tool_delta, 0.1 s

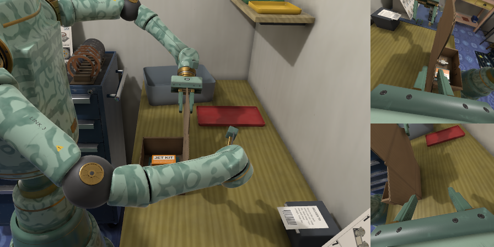R 101 546 662, -5 65 76, 100 3 4, 76. L 17 512 935, 0 62 -79, -100 -4 -3, 25. Base. Camera 1507, 2 52 85, 100 -3 0

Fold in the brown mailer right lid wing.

R500500500 L518500523500500500497 B500500500
